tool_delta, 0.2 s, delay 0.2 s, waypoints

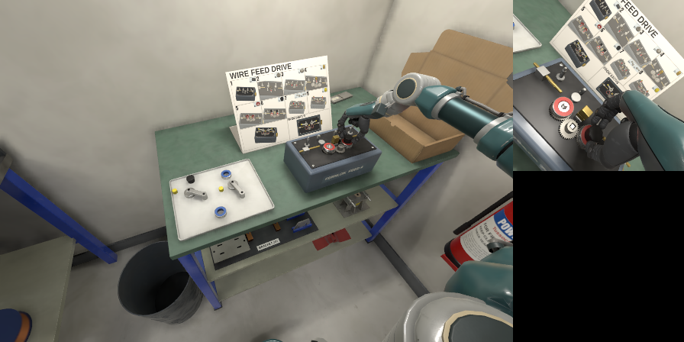R 298 442 552, 0 100 -1, -59 0 81, 27, tips 16 26 124, 23 68 125, 6 68 125, -10 41 66, -21 40 59. Camera 1442, 0 74 67, 100 0 0

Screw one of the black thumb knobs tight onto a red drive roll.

R500500500500500502495t499503500i501496500m500496500r500500499l500500499
